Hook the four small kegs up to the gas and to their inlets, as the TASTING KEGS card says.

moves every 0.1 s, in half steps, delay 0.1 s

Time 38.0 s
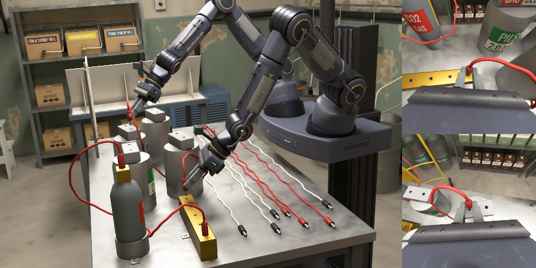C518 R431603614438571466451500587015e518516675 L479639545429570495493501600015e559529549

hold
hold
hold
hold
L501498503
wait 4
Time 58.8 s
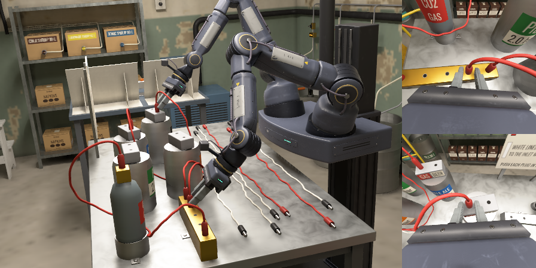C518 R450610667436571471459500591025e534508706 L482646532430571495492500600025e530550591

Le532446431
Le538450420
Le541456422
Le543466423
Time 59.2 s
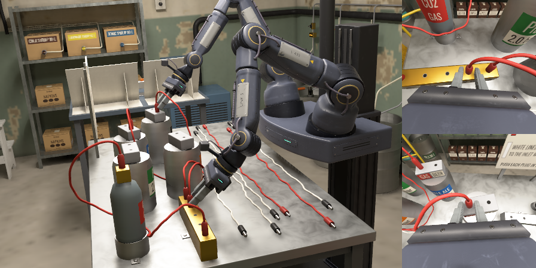C518 R450610666436571471459500591025e534508706 L482647532430571495492500600025e536541579

Le544472422
Le545480424
Le545486429
R502500501 Le543494432
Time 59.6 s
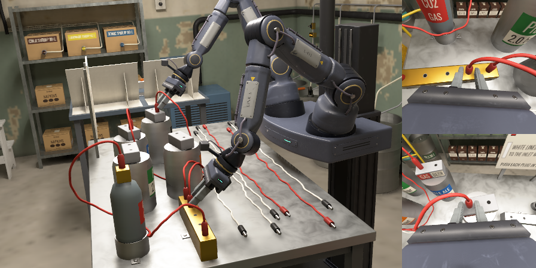C518 R450610666436571471459500591025e534508706 L482647532430571495492500600025e545535563

L502498501e543498435
Le541504438
Le539506444
Le536510449
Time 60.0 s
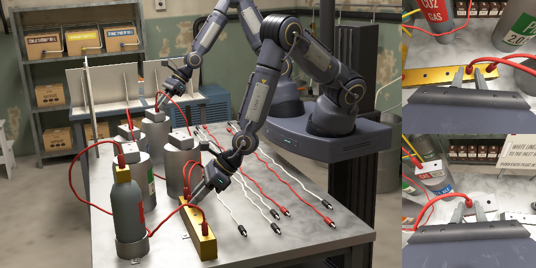C518 R450610667436571471459500591025e534509706 L482647532430571495492500600025e553534550

L503498502e533512454
R510496503 L510496503
R518492508 L520492502
R535486515503498499500 L532486504499504497500
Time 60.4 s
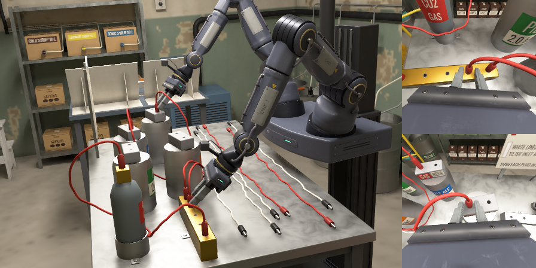C518 R450610667436571471459500591025e534508706 L483646532430571495492500600025e560535541

R549480518506494497500 L544480504495506493500
R563472522513490493500 L550472505491510488500
R570468523519486490500 L548468504486514483500
R573464521525482489500 L546464503485518478500
